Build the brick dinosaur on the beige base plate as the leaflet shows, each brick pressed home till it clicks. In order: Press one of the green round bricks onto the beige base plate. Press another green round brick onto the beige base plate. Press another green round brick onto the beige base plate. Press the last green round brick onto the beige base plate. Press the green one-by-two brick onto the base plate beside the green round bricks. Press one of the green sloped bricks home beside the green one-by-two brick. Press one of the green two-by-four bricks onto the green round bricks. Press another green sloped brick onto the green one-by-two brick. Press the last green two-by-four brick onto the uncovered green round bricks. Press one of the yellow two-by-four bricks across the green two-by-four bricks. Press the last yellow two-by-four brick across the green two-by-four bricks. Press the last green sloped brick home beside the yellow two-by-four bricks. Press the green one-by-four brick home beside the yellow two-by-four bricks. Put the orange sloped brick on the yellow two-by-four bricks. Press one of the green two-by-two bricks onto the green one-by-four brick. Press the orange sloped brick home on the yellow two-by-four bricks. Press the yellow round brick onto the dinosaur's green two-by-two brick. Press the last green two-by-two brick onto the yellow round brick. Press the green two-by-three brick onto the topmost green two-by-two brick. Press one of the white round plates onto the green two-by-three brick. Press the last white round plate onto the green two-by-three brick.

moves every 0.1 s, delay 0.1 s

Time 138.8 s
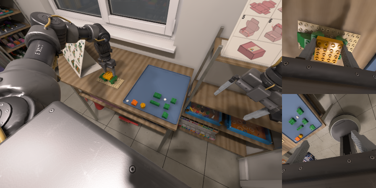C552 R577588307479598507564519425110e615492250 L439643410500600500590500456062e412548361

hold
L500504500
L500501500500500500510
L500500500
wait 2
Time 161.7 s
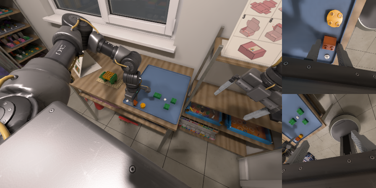C552 R577588307479598506564518425110e615492249 L485652353500600500457500410041e435551365

hold
hold
hold
hold
L500495500
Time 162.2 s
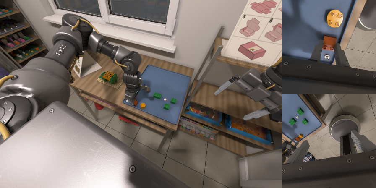C552 R577588307479598506564518425110e615492249 L485652353500600500457500410030e435551365

L500486499
L499477501
L497472503
L493471507500494500500
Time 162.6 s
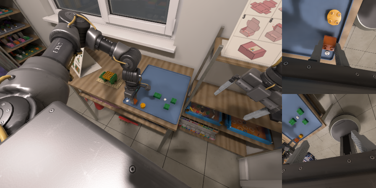C552 R577588307479598506564518425110e615492249 L485646353500600500457500410030e434547365

L488473512500484500500
L484478517500474500500e479484495
L481482520500467500500
L479485521500464500500
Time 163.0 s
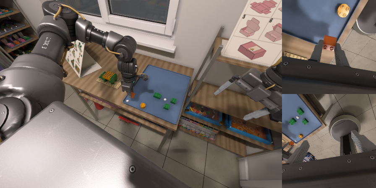C552 R577588307479598506564518425110e615492249 L480636358500600500479500402030e427541364

L479487522500463500500
L478489523500462501500
L478490523500462501500
L478491524500462500500
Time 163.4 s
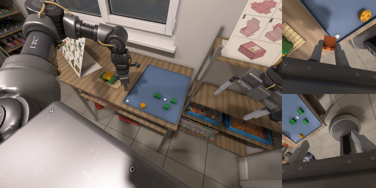C552 R577588307479598506564518425110e615492249 L472631367500600500530500405030e417538362

L478492523500463500500e483498494
L478493523500463500500e484497494
L477494524500462500500
L477495524500462500500
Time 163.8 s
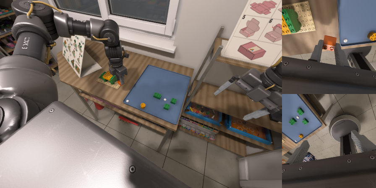C552 R577588307479598507564518425110e615492249 L463628376500600500573499432030e410538359

L478495524500462501500e490494495
L478496523500463501500e494491496
L477496524501462501500
L477497524501462500500
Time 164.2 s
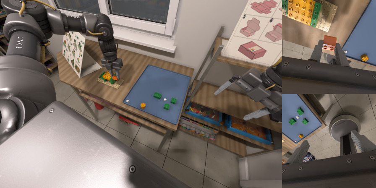C552 R577588307479598506564518425110e615492249 L454626386500600499597500477030e406536357

L477498524501463500500
L477499524500463500500
L477500524500462500500
L478501524500462500500
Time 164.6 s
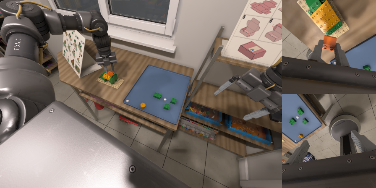C552 R577588307479598506564518425110e615492249 L445626395500600500596500528030e403538356

L478502524500463501500
L480506521500463501500
L484511517500463501500
L489515511501466500500e503507502
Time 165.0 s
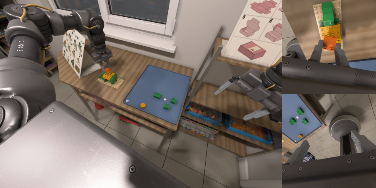C552 R577588307479598506564518425110e615492249 L437627404500600499570500572030e403541357

L495515506501474500500e501506501
L499511501501484500500
L500505499500493500500
hold
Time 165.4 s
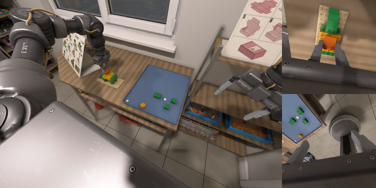C552 R577588307479598506564518425110e615492249 L435632406500600500543500590030e404543357

hold
L500500500
hold
L500503500
L499506500
L499508500
